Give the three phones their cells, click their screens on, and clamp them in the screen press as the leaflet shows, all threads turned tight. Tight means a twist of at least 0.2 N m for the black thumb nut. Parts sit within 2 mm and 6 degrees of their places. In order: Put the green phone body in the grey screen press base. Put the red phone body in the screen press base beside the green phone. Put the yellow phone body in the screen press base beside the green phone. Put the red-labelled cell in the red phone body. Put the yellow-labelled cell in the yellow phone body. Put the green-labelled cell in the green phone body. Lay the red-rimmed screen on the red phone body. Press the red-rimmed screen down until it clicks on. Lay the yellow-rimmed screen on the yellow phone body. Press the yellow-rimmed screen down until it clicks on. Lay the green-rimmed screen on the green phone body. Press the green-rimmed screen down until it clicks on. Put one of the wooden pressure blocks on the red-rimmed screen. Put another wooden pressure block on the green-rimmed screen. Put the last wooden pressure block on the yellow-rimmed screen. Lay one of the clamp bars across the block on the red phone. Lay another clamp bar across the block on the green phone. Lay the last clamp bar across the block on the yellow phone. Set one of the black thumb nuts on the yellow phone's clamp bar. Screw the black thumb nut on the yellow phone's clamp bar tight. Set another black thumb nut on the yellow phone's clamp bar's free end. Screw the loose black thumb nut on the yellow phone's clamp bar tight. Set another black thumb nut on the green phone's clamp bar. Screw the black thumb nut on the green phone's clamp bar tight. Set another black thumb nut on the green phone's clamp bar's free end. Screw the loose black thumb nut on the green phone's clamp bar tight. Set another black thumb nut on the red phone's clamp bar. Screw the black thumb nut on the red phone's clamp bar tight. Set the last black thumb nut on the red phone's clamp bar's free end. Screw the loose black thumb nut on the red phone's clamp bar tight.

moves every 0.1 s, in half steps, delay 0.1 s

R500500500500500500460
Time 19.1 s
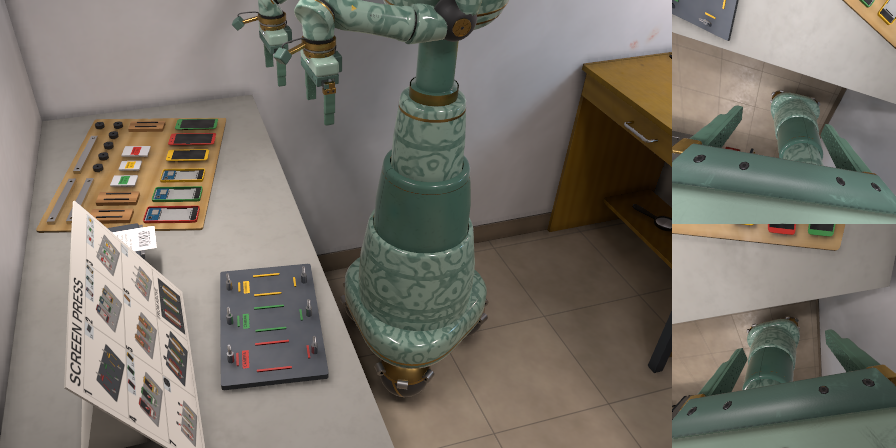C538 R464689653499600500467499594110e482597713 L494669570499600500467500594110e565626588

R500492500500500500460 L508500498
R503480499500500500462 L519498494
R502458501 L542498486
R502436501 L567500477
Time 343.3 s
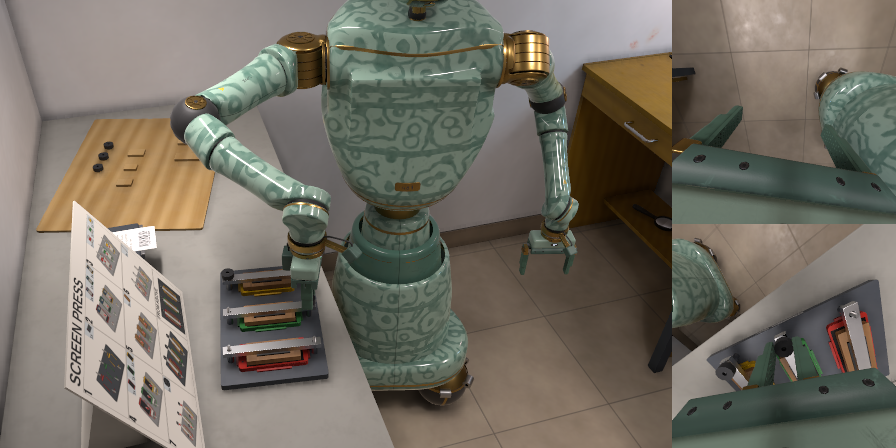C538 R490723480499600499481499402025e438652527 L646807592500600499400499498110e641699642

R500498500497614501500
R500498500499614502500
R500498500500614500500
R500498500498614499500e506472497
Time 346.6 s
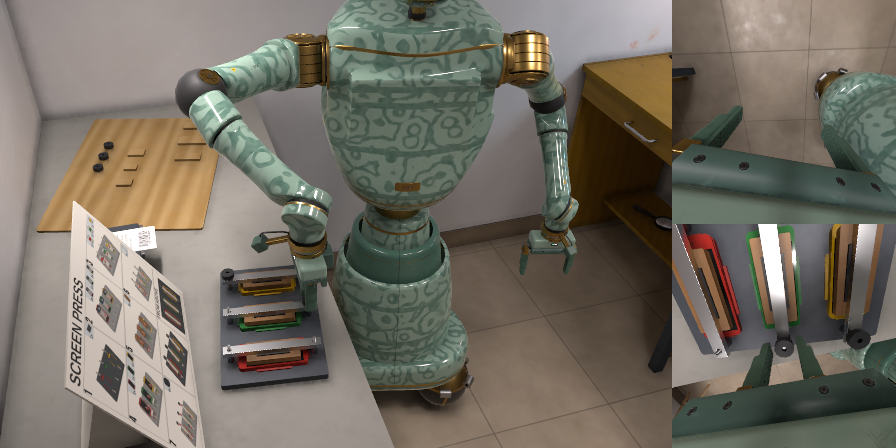C538 R490723480498600499477501597033e443637525 L646807592500600499400500498110e641699642

hold
hold
R499484502
R499472502
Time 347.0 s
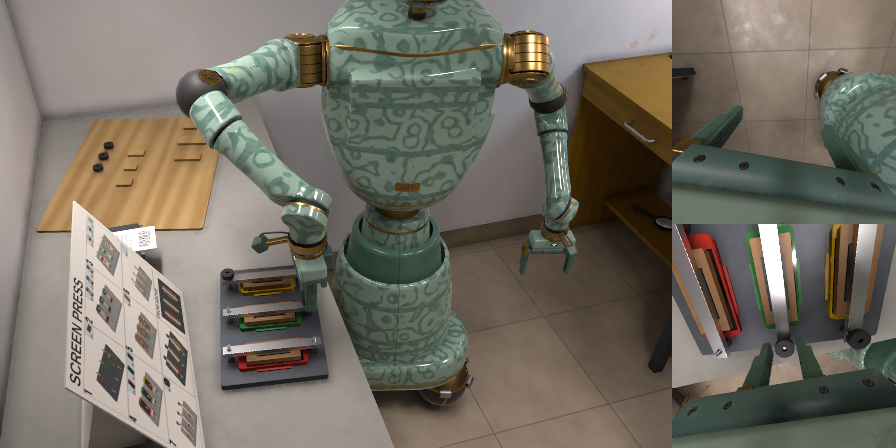C538 R490723480498600499477500597033e443637525 L646807592500600499400499498110e641699642

R494468506
R485472515500498500500
R466484536500496500500
R446492557500492500500
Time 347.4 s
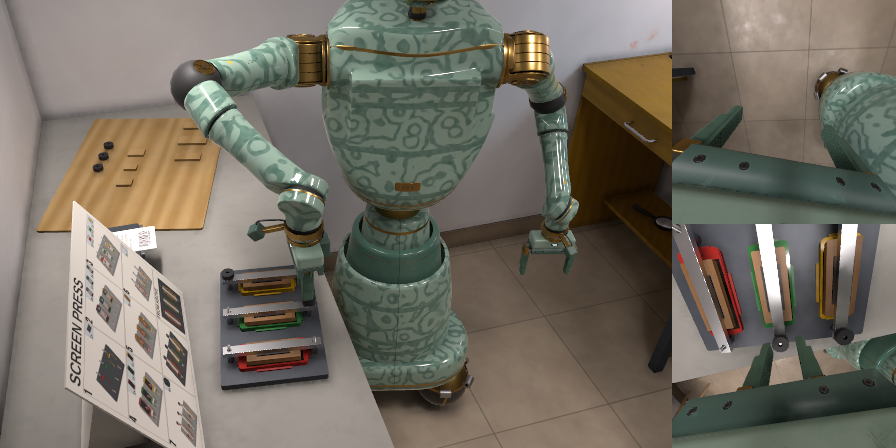C538 R488717482498600499476501597033e441634527 L646807592499600499400499498110e641699642

R428496577500488500500
R417498589501486498500e411518593
R413498594501484498500e407542611
R410500594502482501500e414554624
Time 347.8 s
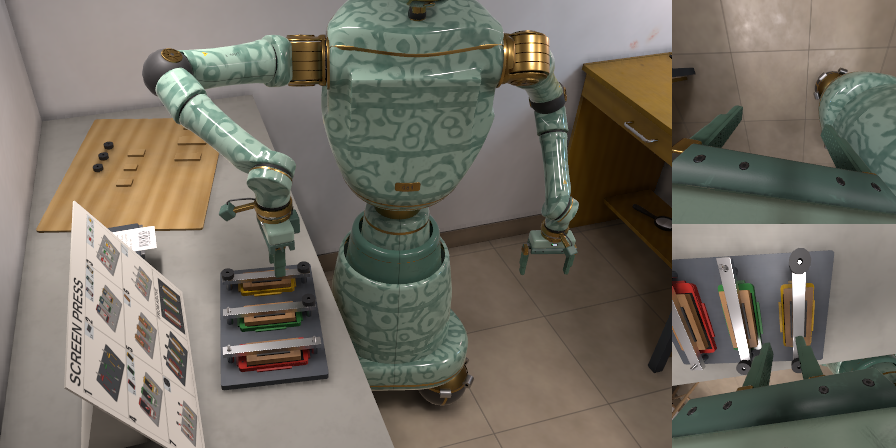C538 R470716501500600498466501594033e420638548 L646807592499600499400499498110e641699642

R410500594502482501500e429554634
R410498594502480501500e447558644
R410498594502478501500
R407500595502478501500
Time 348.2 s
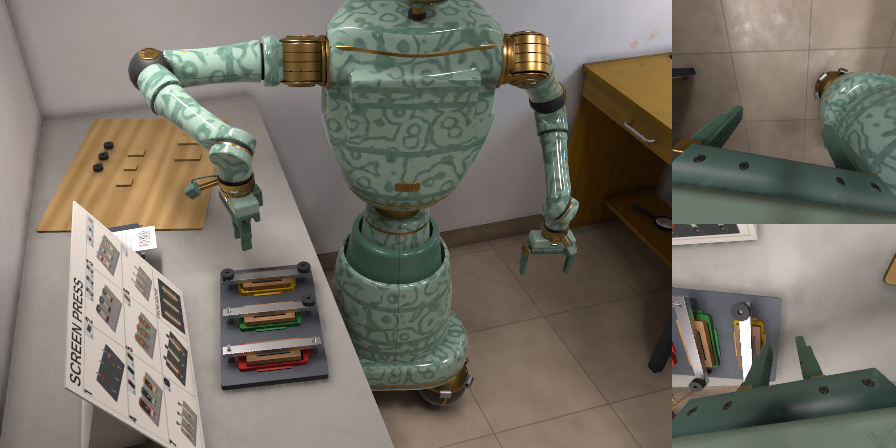C538 R451716520500600498453501588033e407650578 L646807592500600499400499498110e641699642

R410500594502478501500
R410500594501476503500
R410500594501476503500e535552637
R409500596502476501500e546546628
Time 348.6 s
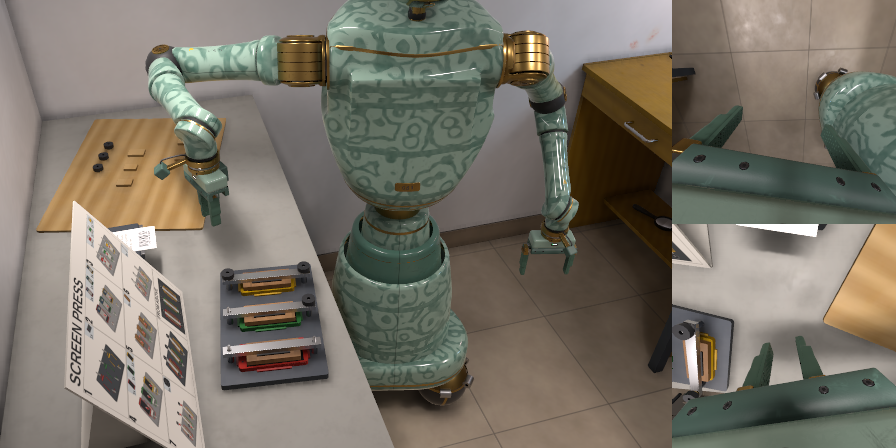C538 R432716540500600498438501579033e410662610 L646807592499600499400499498110e641699642

R407500595502476501500e554540614
R407500595504474502500e556536594
R407500595502474501500e559538580
R407502595502476501500e554530564
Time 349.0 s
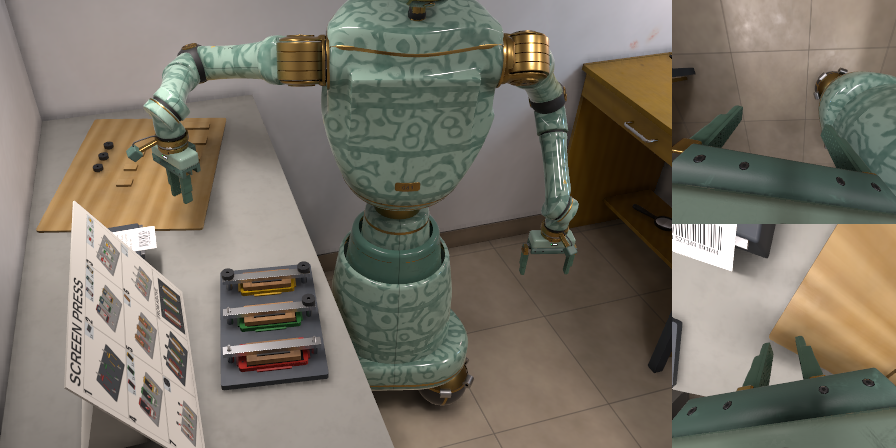C538 R412716560500600498425501566033e422671632 L646807592499600499400499498110e641699642

R409502596502476501500e548528546
R409502596504476502500e541530534
R407502595501476503500e534532521
R407504595501478503500
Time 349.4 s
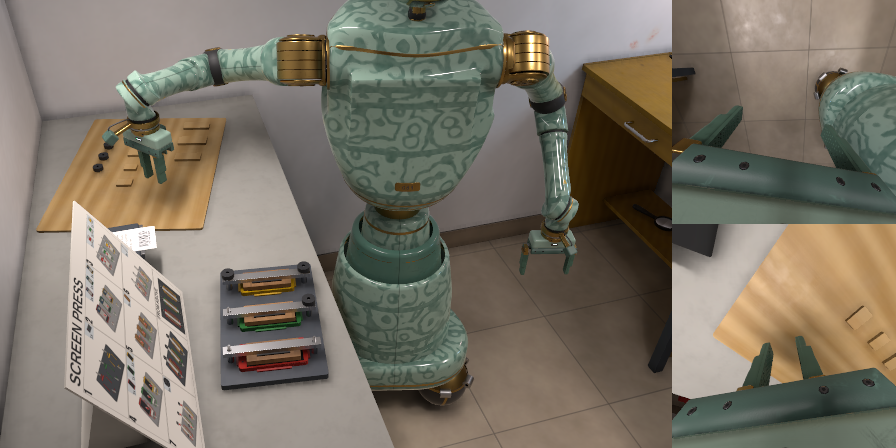C538 R393717580501600499415501552033e431678640 L646807592499600499400499498110e641699642

R409506596502478501500e512510507
R409506596504478502500
R406506597503480504500
R406508597501482503500e484520471
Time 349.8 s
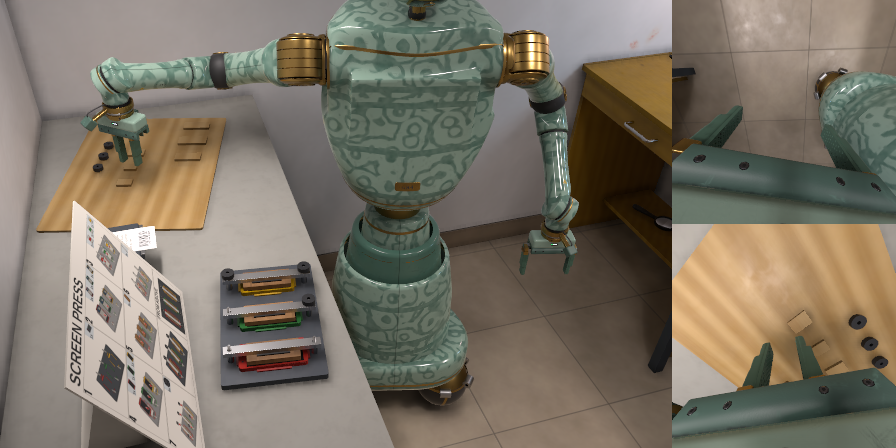C538 R374718600500600499408501538033e432680639 L646807592499600499400499498110e641699642

R406512597502484501500e475524454
R411518593502484501500e465514447
R418526583501486503500e462498449
R432532570503490504500
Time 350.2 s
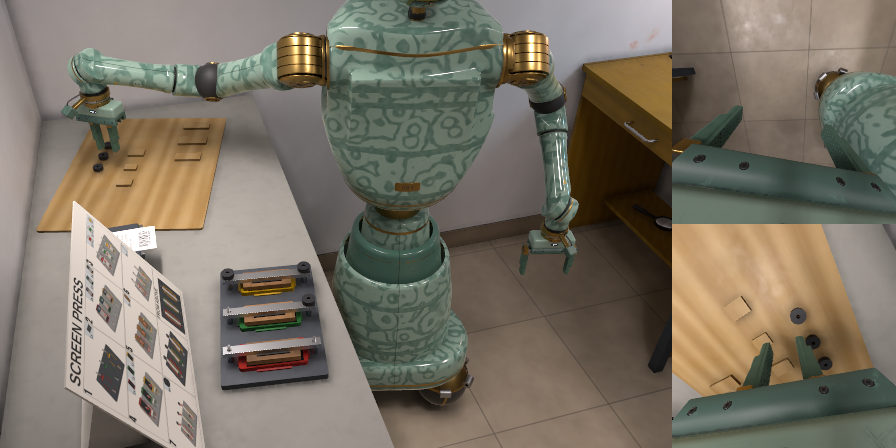C538 R358722616501600499404502528033e428683632 L646807592500600499400499498110e641699642

R457534545503494504500
R480530521
R493516508504498502500
hold
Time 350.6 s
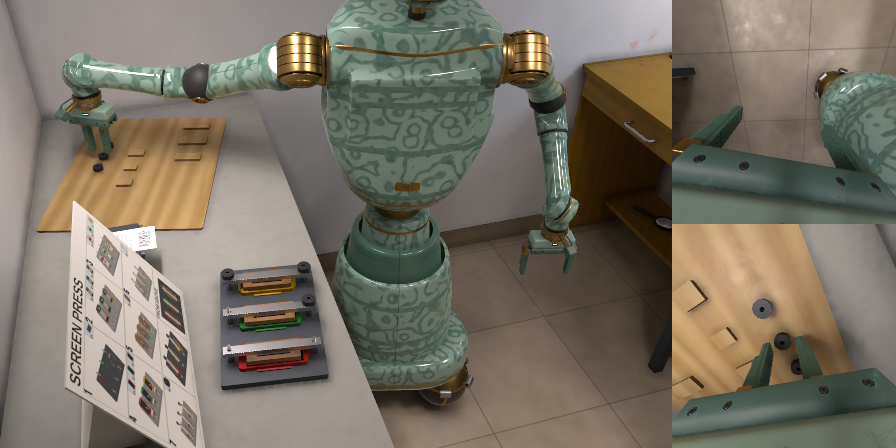C538 R350729625501600500403501524033e422681625 L646807592500600499400500498110e641699642

hold
hold
hold
R503510499499500502500
R505522498
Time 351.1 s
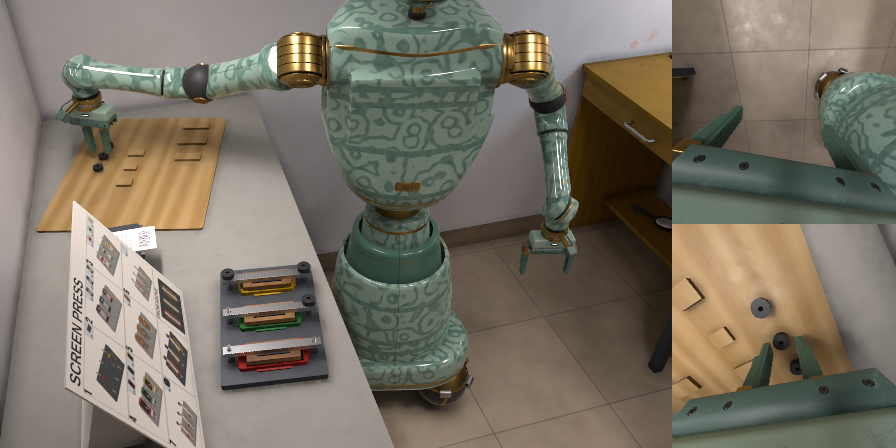C538 R350729625500600500403500524033e422681625 L646807592500600499400500498110e641699642

R504526500
R501524503
R502516501
R500504500
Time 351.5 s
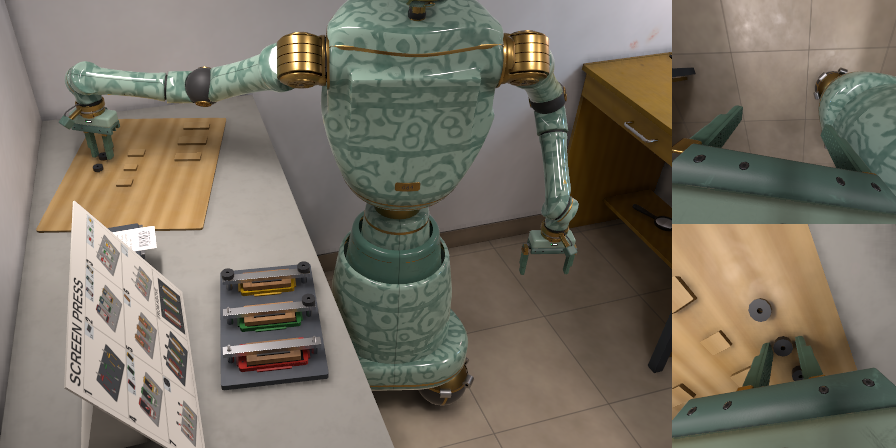C538 R351734625500600500403500524033e423683625 L646807592500600499400500498110e641699642

hold
R500498500500500500486
hold
hold
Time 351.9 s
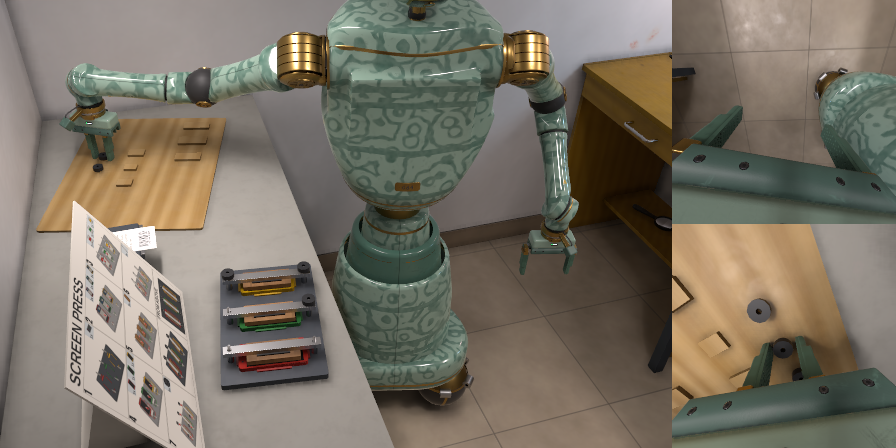C538 R351734625500600500403500524024e423683625 L646807592500600499400500498110e641699642

hold
R500498500
R500494500500500500493
R500486500500500500504
R500482500
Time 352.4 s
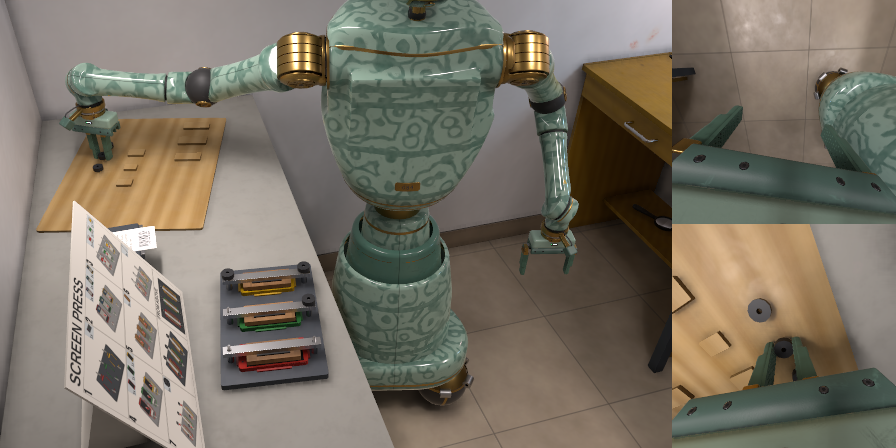C538 R351733625500600500403500524024e423683625 L646807592500600499400500498110e641699642

R500484500
R500490500
hold
hold
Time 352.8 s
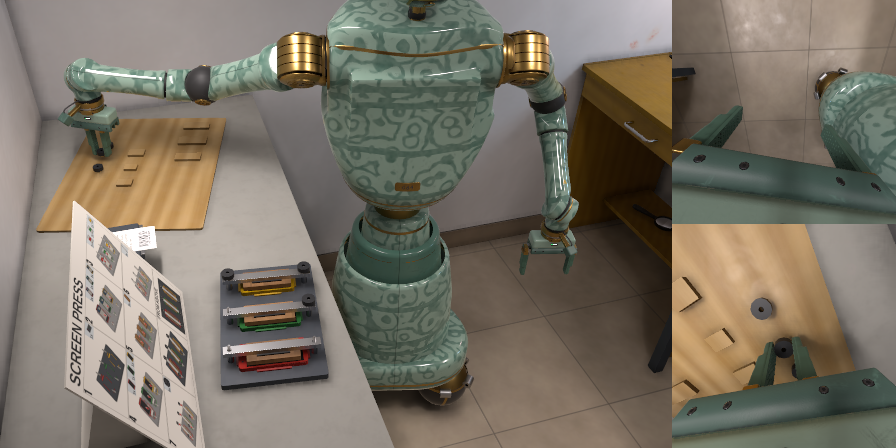C538 R351731625500600500403500524024e423682626 L646807592500600499400500498110e641699642

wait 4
R502500501
hold
R500500500
hold
R500498500
R504486497500496500500
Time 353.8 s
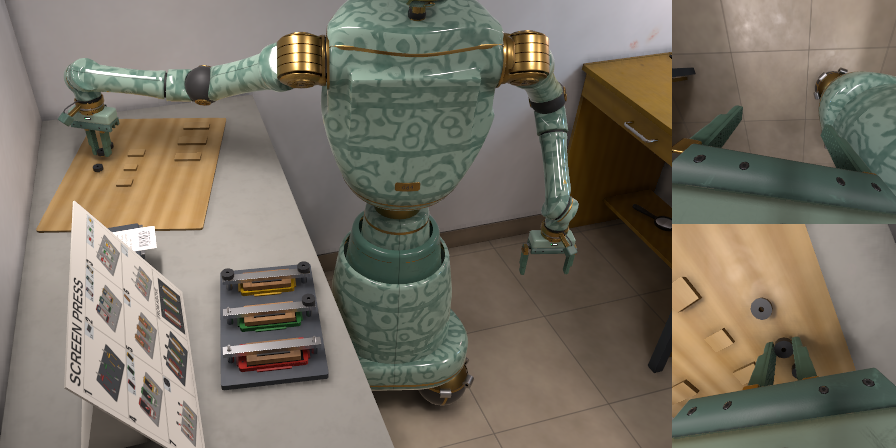C538 R351731625500600500403500524024e423682626 L646807592500600499400500498110e641699642

R509472491500490500500
R526456473500480500500
R545446451500472500500
R565452431500462500500
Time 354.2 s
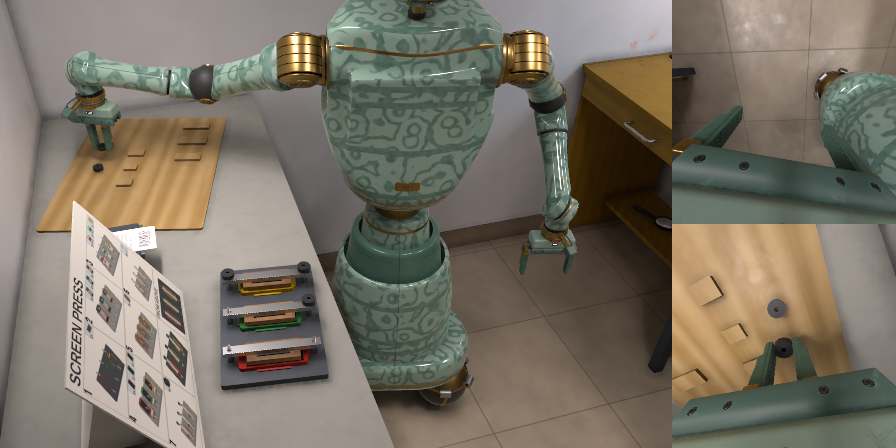C538 R355724621499600500401499514024e425683628 L646807592500600499400500498110e641699642

R579464418499454497500
R587476411498446495500e524474547
R588482409498442495500e517462544
R587488411497440496500e509474525
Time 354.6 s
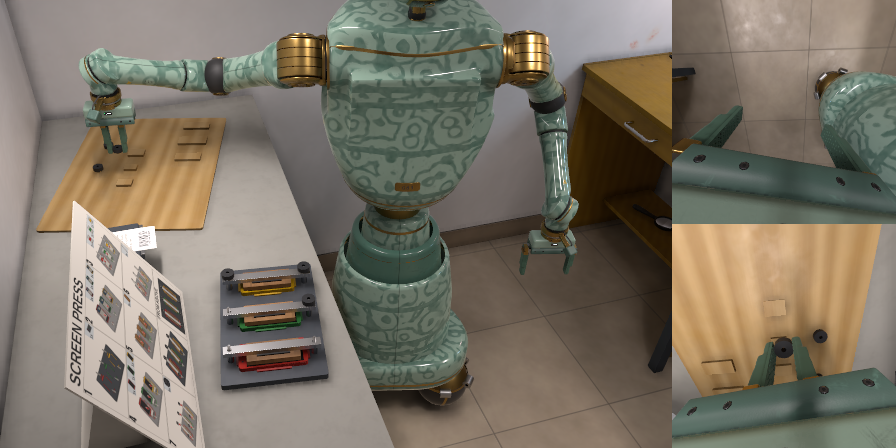C538 R373716601499600501403499474024e432680640 L646807592500600499400500498110e641699642

R586492410499436497500e502482513
R585496412499434497500e492478502
R585498412499432497500e485488490
R582500413499430497500e481500481
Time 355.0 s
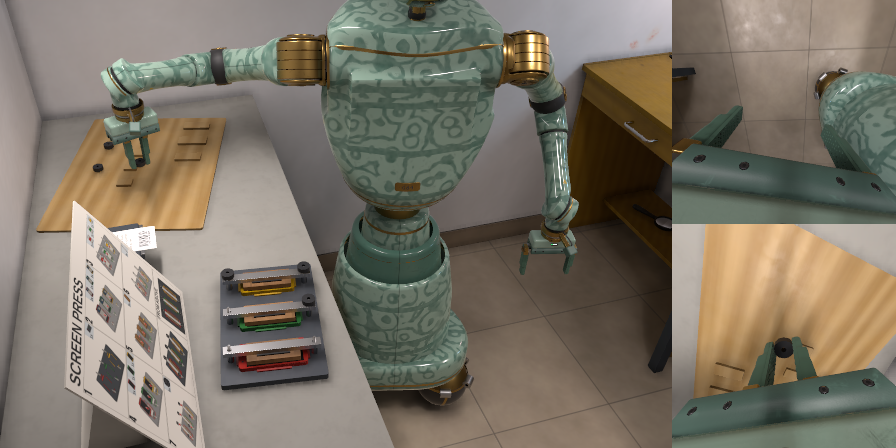C538 R389715585499600500422500438024e432677641 L646807592500600499400500498110e641699642

R580500412499428497500e473502470
R580498412499428497500e467504459
R577500412499428497500e463506450
R577500412501428498500e458504439
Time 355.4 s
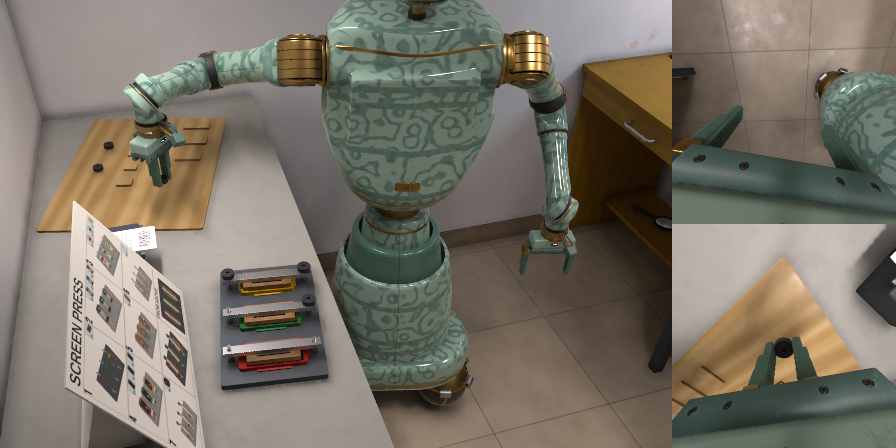C538 R408715565500600501470501405024e425677632 L646807592500600499400500498110e641699642

R574500410500428500500
R573498408498428499500
R571498407498428499500e455490407
R571498404498428499500e454474395
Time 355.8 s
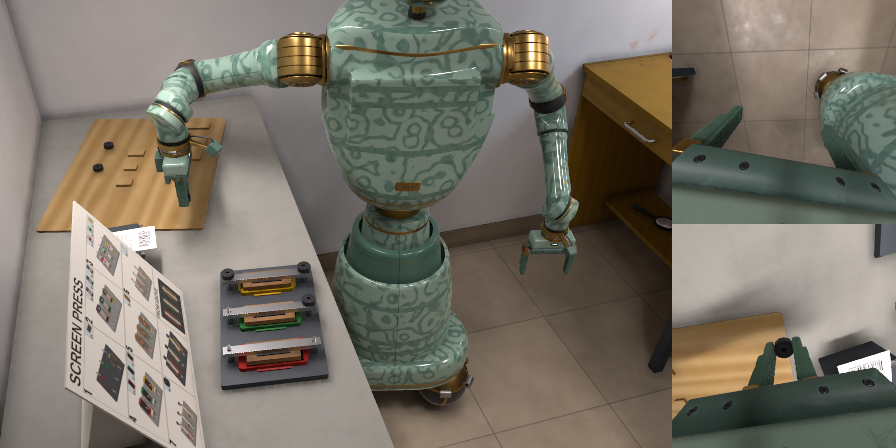C538 R422715548499600501515501401024e418676621 L646807592500600499400500498110e641699642

R567498402498428499500e453440390
R562500399498430499500e457400379
R558498397498432499500e471386370
R555498391498434499500e493398362
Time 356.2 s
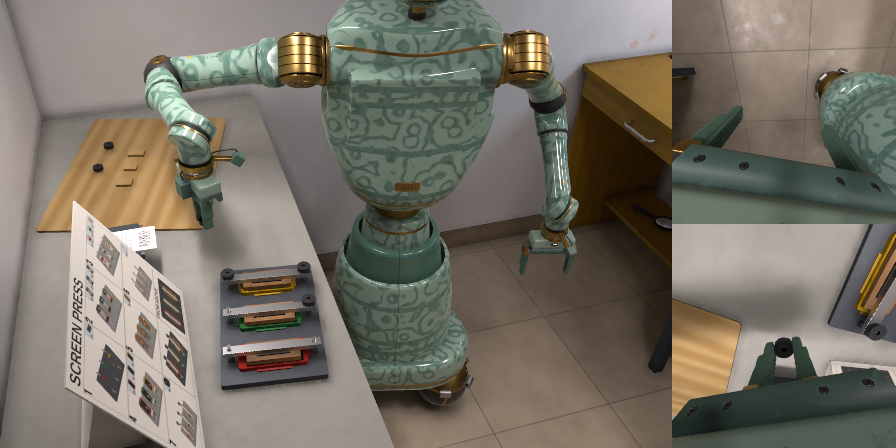C538 R437715525498600501567502425024e407657590 L646807592500600499400500498110e641699642

R551500386498436499500e513426364 Le500500500
R545500381497440496500e527452371
R539502378497442496500e538470380
R532500374496446498500e548478383
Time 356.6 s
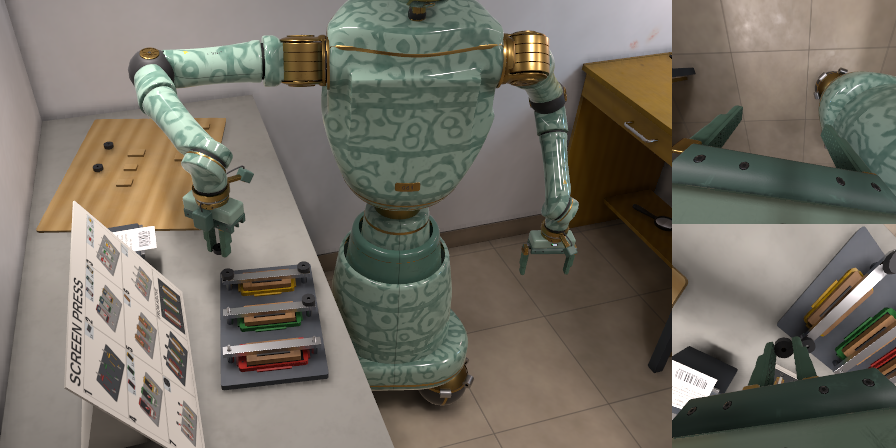C538 R445715504499600501590502457024e410646568 L646807592500600499400500498110e641699642

R530504378496452498500
R524510390496460500500
R519514410497470501500
R513518443497482501500
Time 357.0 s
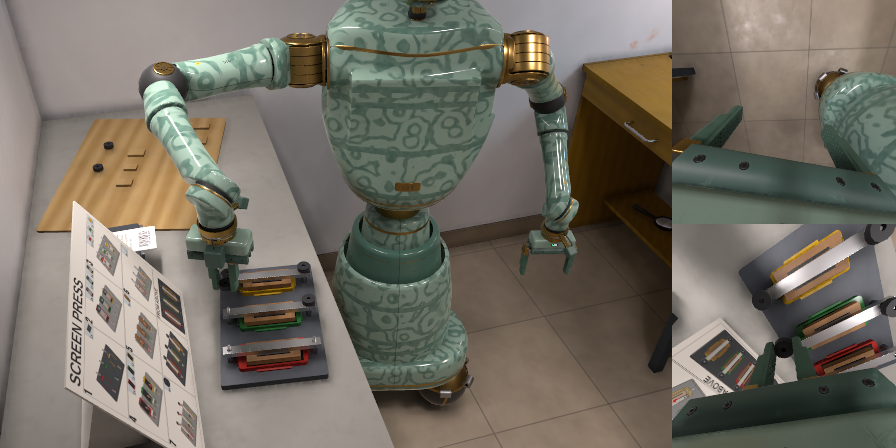C538 R451717480499600500599501488024e421643545 L646807592500600499400500498110e641699642

R506520472497490501500
R500512488
hold
hold
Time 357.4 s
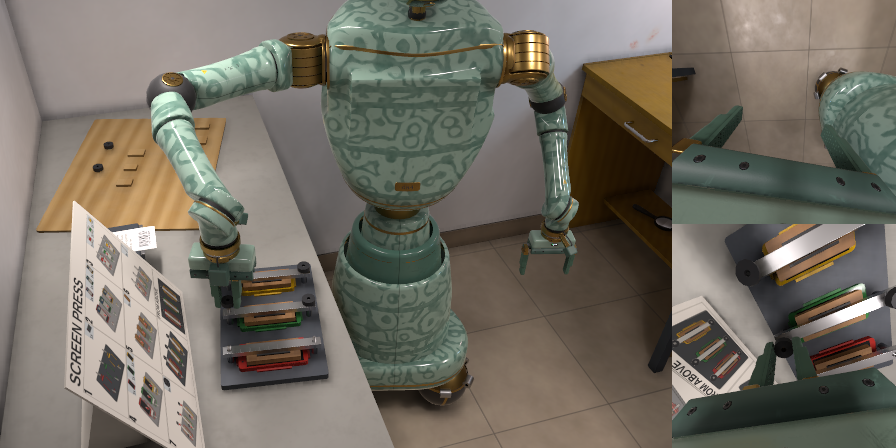C538 R452720474499600499600501495024e425646539 L646807592500600499400500498110e641699642

R500500500
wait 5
R499504502499500497500
R497506501499496497500
R497508501499474497500
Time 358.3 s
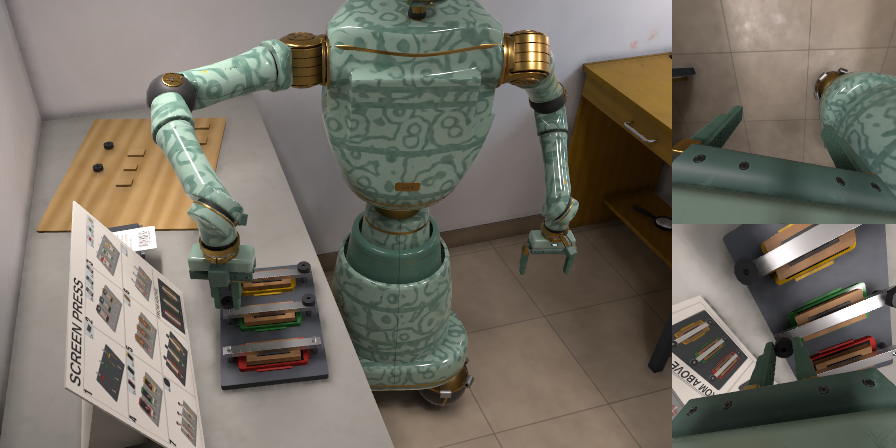C538 R452721475499600499600500495024e425646539 L646807592500600499400499498110e641699642

R500506500500448500500
R502504501500436500500e500506500
R502504501500434500500
R500502500498434499500
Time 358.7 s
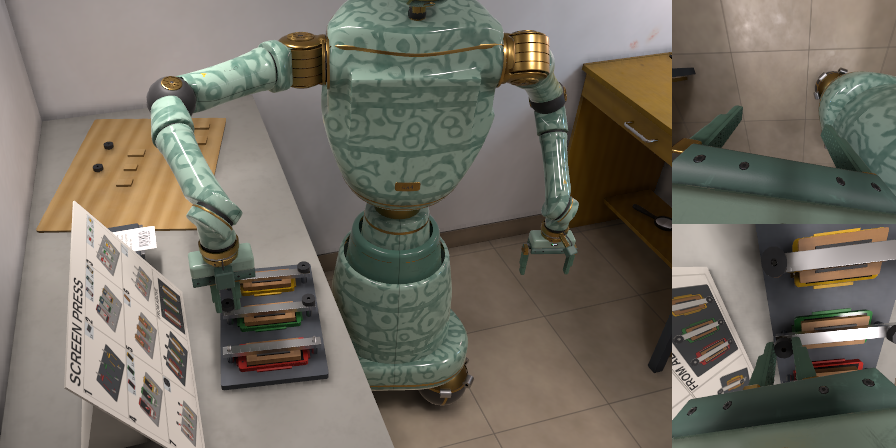C538 R452722474500600499593500537023e425648539 L646807592500600499400499498110e641699642

R500502500498438499500
R500500500500462500500
hold
R500498500500498500500
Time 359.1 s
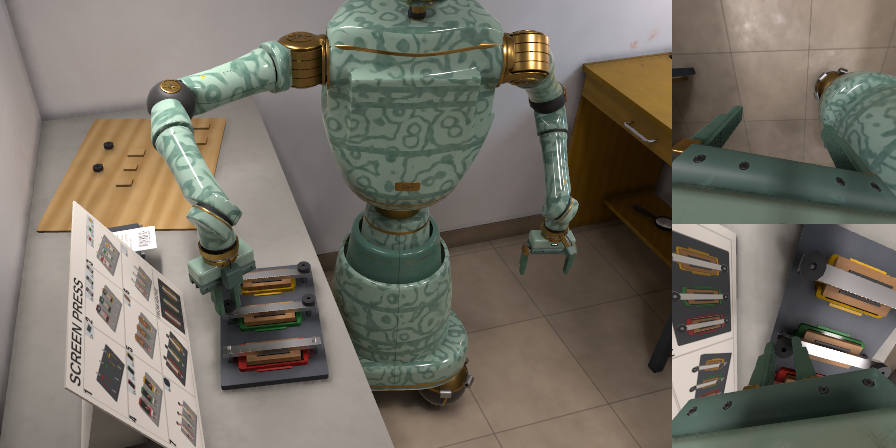C538 R452722474500600499578500562023e425650540 L646807592500600499400500498110e641699642

hold
hold
R499504502500516500500
R499508502500536500500
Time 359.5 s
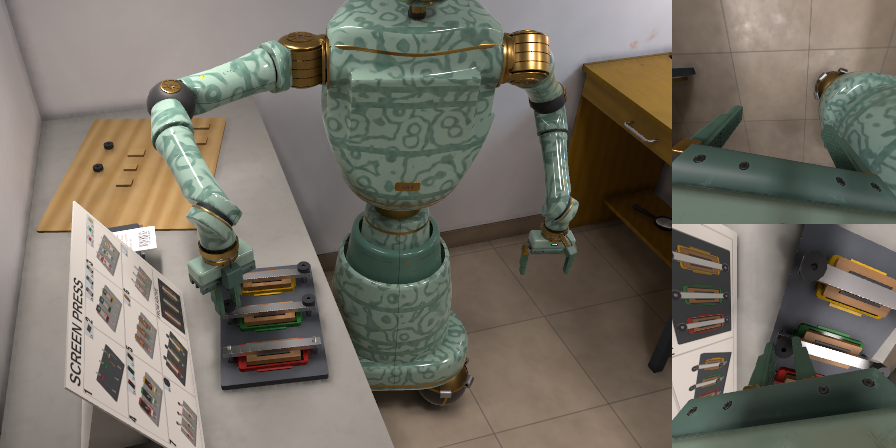C538 R452722474500600499579500562023e425650540 L646807592500600499400499498110e641699642

R500506500499568502500e502490496
R500504500500598500500
R500504500500612500500
R500504500500614500500e505484496
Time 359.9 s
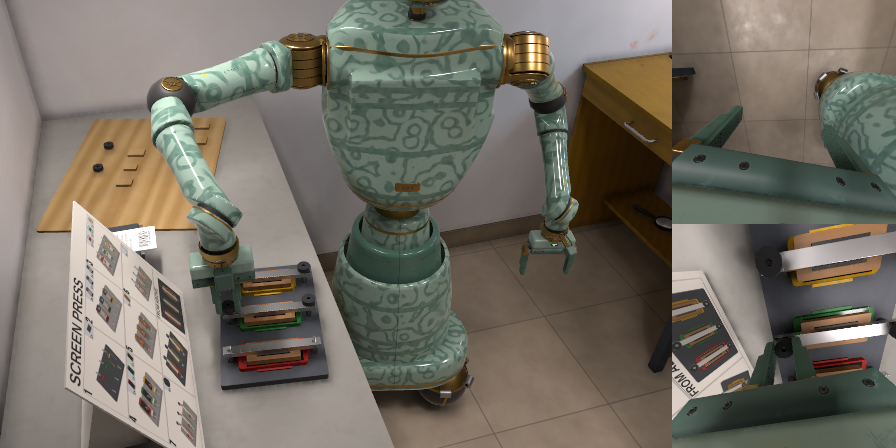C538 R452723475500600499600500501023e425648539 L646807592500600499400499498110e641699642

R500504500500616500500
R500504500501616498500
R500504500501616498500e505486496
R502502501501614498500
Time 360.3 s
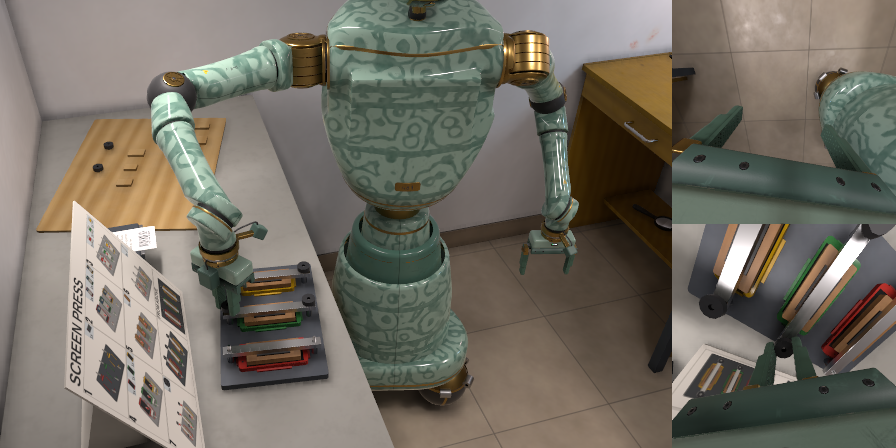C538 R452723475500600499575499433023e426645539 L646807592500600499400499498110e641699642

R502502501501614498500
R502502501501616498500
R502502501501616498500e502500496
R502502501501616498500
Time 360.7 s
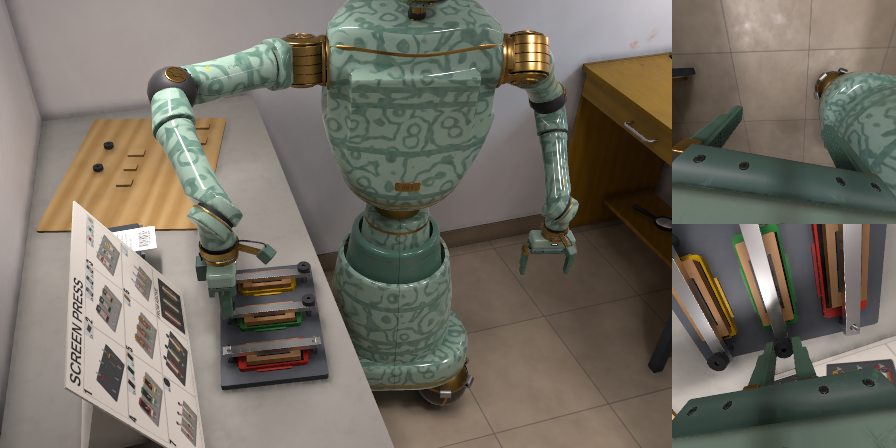C538 R452723475499600498490498401023e427642538 L646807592499600499400499498110e641699642

R503502499501614498500e500504500
R503502499501614498500
R501502498501616498500e500504500
R501502498501616498500
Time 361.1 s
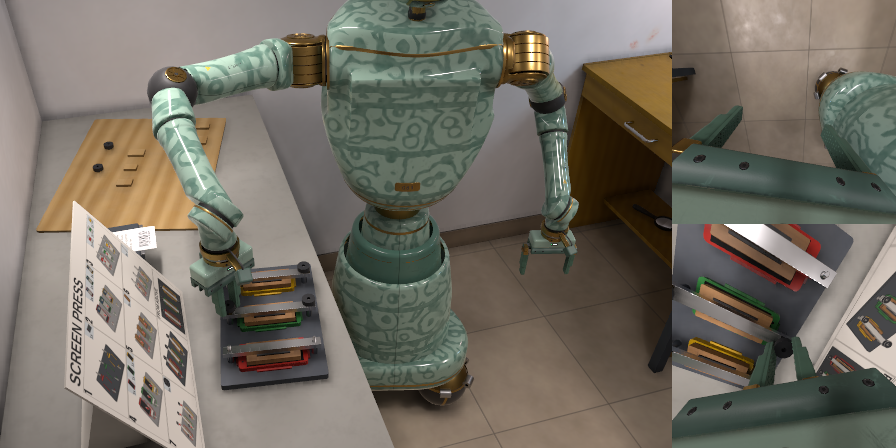C538 R452723475499600499426498433023e427642538 L646807592500600499400500498110e641699642

R501502498499616497500e499502502
R501502498499614497500
R501502498499614497500e497508501
R501502498499614497500
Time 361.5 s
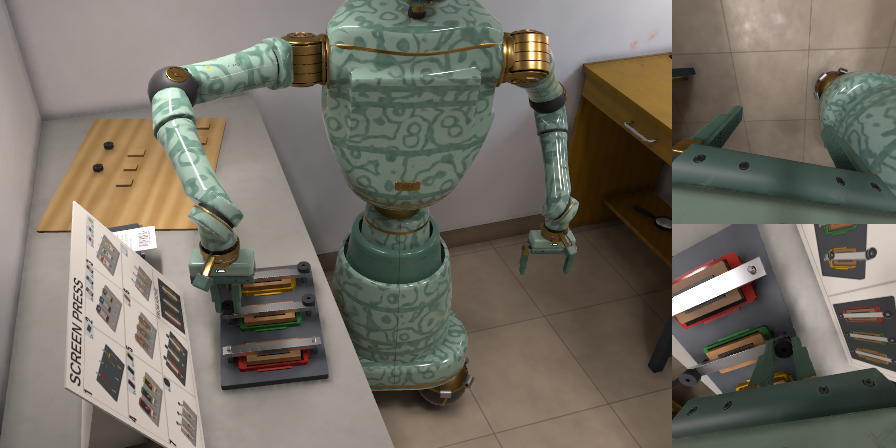C538 R452723475499600499400499510023e427642538 L646807592499600499400499498110e641698642

R501502498499616497500e497506501
R501502498498616499500
R501502498498614499500e500502500
R501502498499614497500
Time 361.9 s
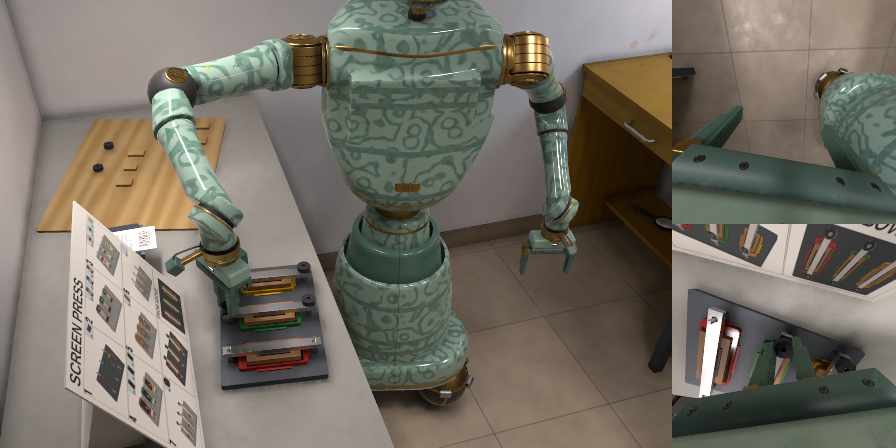C538 R452723475499600499441500581023e427642538 L646807592500600499400500498110e641699642

R500502500498614499500
R500502500500604500510
R500502500500552500509
R497500501498492499500
